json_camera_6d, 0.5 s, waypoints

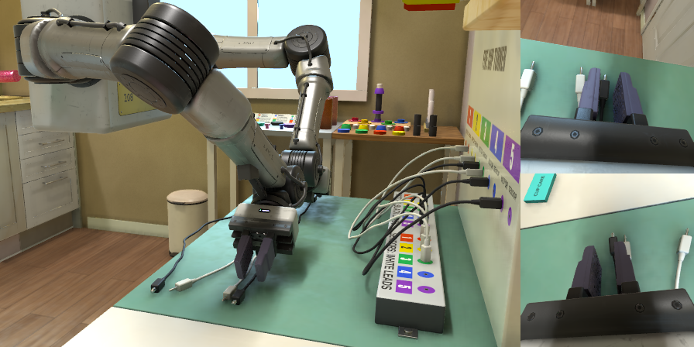R -13 132 703, -26 63 -73, -96 -7 28, 19. L 126 34 1158, 26 26 93, 95 7 -29, 19. Base. Camera 323, 1 -98 -22
{"right": {"position": [-0.013, 0.132, 0.703], "rotation": [-0.125, -0.777, -0.617, -0.957, -0.070, 0.281], "gripper": 0.019}, "left": {"position": [0.126, 0.034, 1.158], "rotation": [0.143, -0.964, 0.226, 0.954, 0.073, -0.292], "gripper": 0.019}, "base": [0.000, 0.000, 0.000]}

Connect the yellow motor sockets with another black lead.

{"right": {"position": [-0.019, 0.147, 0.707], "rotation": [-0.124, -0.776, -0.618, -0.957, -0.070, 0.280], "gripper": 0.022}, "left": {"position": [0.125, 0.047, 1.161], "rotation": [0.143, -0.963, 0.227, 0.954, 0.073, -0.292], "gripper": 0.019}, "base": [0.000, 0.000, 0.000]}
